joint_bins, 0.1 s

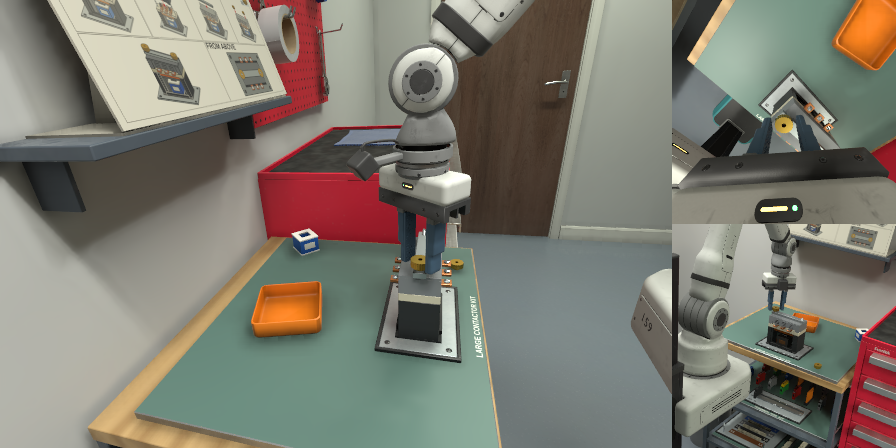R joints -3 15 124 0 42 130, 470 24 955, -1 0 -100, 80 -60 -1, 34. Torso joints 483. Base. Camera 429 458 1199, 31 -86 -40, -95 -31 -7

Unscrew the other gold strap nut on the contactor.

128 128 128 129 128 148 30 128 128 128 128
